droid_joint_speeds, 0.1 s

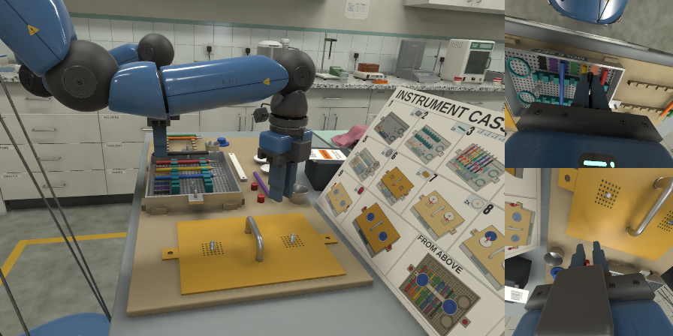R joints -4 28 71 0 -99 65, 598 -176 69, 0 0 -100, -87 -49 0, 18. L joints -29 -2 113 0 -111 29, 371 57 77, 0 1 -100, 0 100 1, 9. Torso joints 782. Base. Camera 395 -731 355, 23 90 -38, 97 -23 6

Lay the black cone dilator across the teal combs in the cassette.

[0.00, 0.00, 0.00, 0.00, 0.00, 0.00, 0.81, -0.44, 0.31, -0.44, 0.00, 0.14, 0.45, 1.00, 0.000, 0.000, 0.000, 0.00]
